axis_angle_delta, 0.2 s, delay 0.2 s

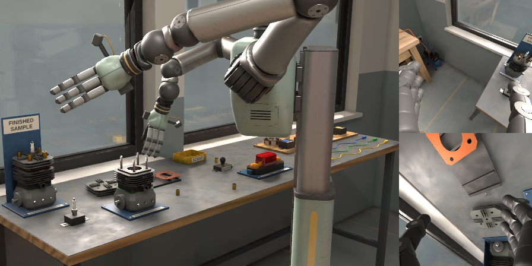R 500 -332 166, 39 -8 -92, -40 88 -25, 109, tips 0 -64 145, 23 62 147, 0 62 147, -23 63 146. L 469 421 470, 86 -7 -50, -8 -100 0, 126, tips 0 76 145, 23 -74 147, 0 -74 147, -23 -74 147. Base. Camera -22 1624 661, 16 -96 -22, -99 -16 1

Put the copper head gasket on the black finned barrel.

right position: -1.2 -4.2 -3.5; rotation: 0.32 0.21 -0.92 34.2; gripper: 10.9; thumb: 0.0 0.0 0.0; index: 0.0 0.0 0.0; middle: 0.0 0.0 0.0; ring: 0.0 0.0 0.0
left position: 0.0 0.0 0.0
base: 0.0 0.0 0.0
